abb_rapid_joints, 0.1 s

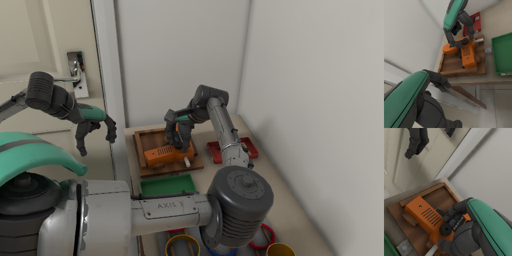R joints 79 42 -75 85 95 -59 -33, 564 -104 58, -2 -1 -100, 37 93 -1, 30, tips 14 24 124, 23 71 125, 6 68 125, -10 41 59, -22 40 53. L joints 41 30 -47 135 22 -103 51, 406 49 93, 0 0 -100, -98 18 0, 66, tips 15 -6 124, 24 -88 125, 7 -87 125, -10 -40 66, -21 -39 59. Torso joints 233. Base. Camera -71 -519 659, 70 41 -58, 53 -85 3
T_ROB_R: MoveAbsJ [78.5,42.3,-75.1,84.7,95.0,-58.9,-32.7], vmax, fine, tool0;
T_ROB_R: g_MoveTo 30.4;
T_ROB_R: Set_thumb [14.1,24.5,124.3];
T_ROB_R: Set_index [23.5,71.4,125.3];
T_ROB_R: Set_middle [6.3,68.4,124.9];
T_ROB_R: Set_ring [-9.8,41.5,59.0];
T_ROB_R: Set_little [-21.9,40.2,53.1];
T_ROB_L: MoveAbsJ [40.9,30.2,-47.2,134.7,21.7,-103.1,50.9], vmax, fine, tool0;
T_ROB_L: g_MoveTo 66.3;
T_ROB_L: Set_thumb [15.0,-6.2,124.3];
T_ROB_L: Set_index [23.5,-87.7,125.5];
T_ROB_L: Set_middle [6.5,-87.3,125.2];
T_ROB_L: Set_ring [-9.9,-40.0,66.1];
T_ROB_L: Set_little [-21.5,-39.1,59.3];
Set_torso [233.3];
Set_base [0.0,0.0,0.0];

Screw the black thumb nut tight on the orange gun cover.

T_ROB_R: MoveAbsJ [79.0,33.2,-71.7,68.3,106.2,-75.4,-65.8], vmax, fine, tool0;
T_ROB_R: g_MoveTo 20.9;
T_ROB_R: Set_thumb [14.7,29.7,124.3];
T_ROB_R: Set_index [23.5,67.1,125.0];
T_ROB_R: Set_middle [6.3,64.2,124.8];
T_ROB_R: Set_ring [-9.9,39.8,66.5];
T_ROB_R: Set_little [-20.9,38.8,59.9];
T_ROB_L: g_MoveTo 66.6;
T_ROB_L: Set_thumb [15.2,-6.5,124.3];
T_ROB_L: Set_index [23.5,-87.8,125.5];
T_ROB_L: Set_middle [6.5,-88.2,125.2];
T_ROB_L: Set_ring [-9.9,-40.1,65.5];
T_ROB_L: Set_little [-21.3,-39.2,59.4];
Set_base [-0.1,0.0,0.0];
